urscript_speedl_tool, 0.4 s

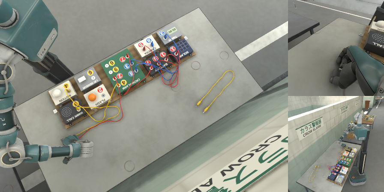R -447 1196 -23, -38 86 -34, -68 -1 73, 11, tips 17 28 106, 18 66 108, 6 43 74, -10 40 66, -21 39 60. Base. Camera 1187, 0 97 24, 100 0 0

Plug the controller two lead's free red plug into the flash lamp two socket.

speedl(in_tool([-0.044, -0.001, -0.026, 0.00, 0.00, 0.00]), a=5)
rq_move(225)
set_thumb([0.000, 0.000, 0.000])
set_index([0.000, 0.000, 0.000])
set_middle([0.000, 0.000, 0.000])
set_ring([-0.002, 0.000, -0.001])
set_little([0.000, 0.000, 0.000])
set_base([0.000, 0.000, 0.000])
